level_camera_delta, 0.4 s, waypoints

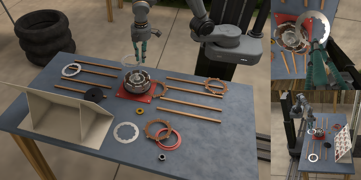R 17 769 1014, 1 100 -1, -54 1 84, 23. Base. Camera 893, -1 70 71, 100 2 0

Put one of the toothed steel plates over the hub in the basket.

R525495409501510499488
